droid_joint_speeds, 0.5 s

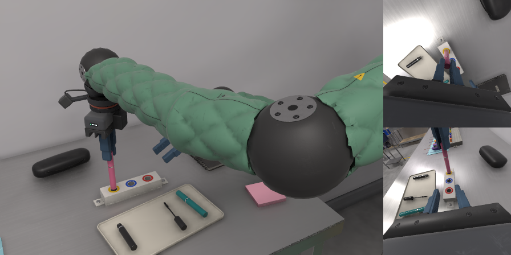R joints 16 -6 -25 93 32 -51 148, 807 193 86, 56 71 -42, 79 -62 0, 37. L joints 69 41 -79 81 -107 83 -139, 902 293 134, 3 1 -100, 4 -100 0, 14. Torso joints 856. Camera 495 977 649, 25 -83 -50, -96 -29 0

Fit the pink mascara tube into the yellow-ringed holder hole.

[0.00, 0.00, 0.00, 0.00, 0.00, 0.00, 0.00, 0.66, -0.02, -0.01, -0.01, -0.02, -0.01, -0.02, -0.01, 0.91, 0.000]
